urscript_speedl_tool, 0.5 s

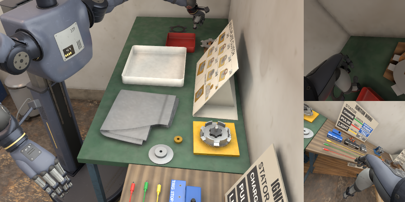R -299 653 444, 0 100 0, 87 0 -49, 96, tips 15 -12 123, 21 106 124, 4 106 125, -13 107 122, -28 104 102. L 260 795 1605, -2 100 3, -61 1 -79, 16, tips 17 -24 106, 17 -67 107, 6 -43 74, -10 -40 66, -21 -39 59. Camera 1705, -2 65 76, 100 4 0

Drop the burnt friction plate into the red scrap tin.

speedl(in_tool([0.000, 0.000, 0.000, 0.00, 0.00, 0.00]), a=5) # right
rq_move(0) # right
set_thumb([0.000, 0.000, 0.000]) # right
set_index([0.000, 0.000, 0.000]) # right
set_middle([0.000, 0.000, 0.000]) # right
set_ring([0.000, 0.000, 0.000]) # right
set_little([0.000, 0.000, 0.000]) # right
speedl(in_tool([-0.214, -0.068, 0.009, -0.02, 0.04, 0.00]), a=5) # left
rq_move(211) # left
set_thumb([0.000, 0.003, 0.002]) # left
set_index([-0.002, -0.004, 0.002]) # left
set_middle([0.000, 0.000, 0.003]) # left
set_ring([0.000, 0.001, 0.002]) # left
set_little([0.000, 0.000, 0.000]) # left
